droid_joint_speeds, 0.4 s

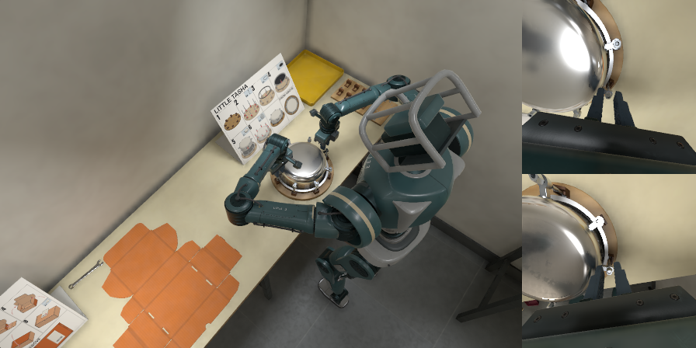R joints 67 29 -79 110 70 -96 68, 389 -72 117, 0 0 -100, 18 -98 0, 18. L joints 85 42 -100 109 82 -79 -109, 421 156 118, 0 -1 -100, -6 100 -1, 18. Torso joints 474. Base. Camera -118 605 1381, 40 -27 -88, -65 -76 -6

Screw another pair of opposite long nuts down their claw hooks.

[0.20, -0.03, -0.16, -0.18, 0.14, 0.15, -2.14, 0.83, -0.04, 0.06, 0.04, 0.19, -0.06, -0.04, 2.25, 0.83, -0.002, 0.000, 0.000, 0.000]
